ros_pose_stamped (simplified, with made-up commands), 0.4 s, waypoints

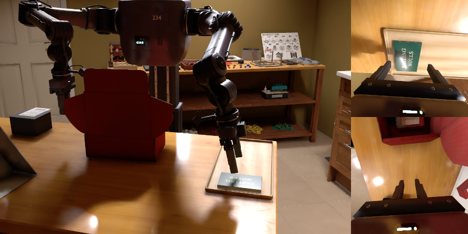R 463 -235 1050, 0 0 -100, 100 3 0, 29. L 636 399 984, 0 23 -97, -100 6 1, 99. Base. Camera 1645 437 1445, -93 -20 -31, -21 98 0
right_pose: {position: {x: 0.4625, y: -0.2349, z: 1.0500}, orientation: {x: 0.695, y: 0.719, z: 0.001, w: 0.001}}
right_gripper: {position: 0.0291}
left_pose: {position: {x: 0.6362, y: 0.3995, z: 0.9836}, orientation: {x: -0.680, y: 0.724, z: 0.083, w: 0.082}}
left_gripper: {position: 0.0995}
base: {forward: 0.0000, left: 0.0000, turn_left: 0.000}

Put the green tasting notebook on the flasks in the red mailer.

right_pose: {position: {x: 0.4633, y: -0.2354, z: 1.0496}, orientation: {x: 0.695, y: 0.719, z: 0.000, w: 0.001}}
left_pose: {position: {x: 0.6495, y: 0.4030, z: 0.9823}, orientation: {x: -0.688, y: 0.716, z: 0.083, w: 0.083}}
base: {forward: -0.0001, left: 0.0000, turn_left: 0.000}
